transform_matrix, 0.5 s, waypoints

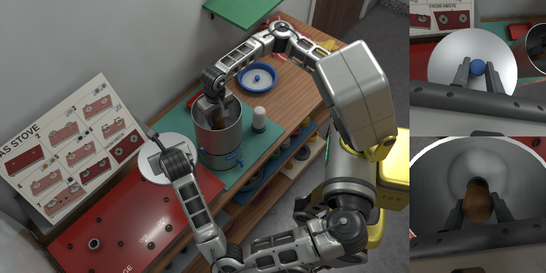R 466 -137 241, 0 0 -100, 65 76 0, 49. L 557 93 358, 44 -51 -75, -76 -65 0, 29. Base. Camera 226 563 1276, 21 -50 -84, -96 -26 -9
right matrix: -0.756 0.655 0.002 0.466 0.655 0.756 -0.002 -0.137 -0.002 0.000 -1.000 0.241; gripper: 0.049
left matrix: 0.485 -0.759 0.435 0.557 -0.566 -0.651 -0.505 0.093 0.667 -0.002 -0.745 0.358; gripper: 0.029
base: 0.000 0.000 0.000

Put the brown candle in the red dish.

right matrix: -0.711 0.701 0.049 0.462 0.703 0.711 0.031 -0.151 -0.013 0.056 -0.998 0.342; gripper: 0.039
left matrix: 0.484 -0.759 0.435 0.557 -0.567 -0.651 -0.506 0.093 0.667 -0.002 -0.745 0.359; gripper: 0.019
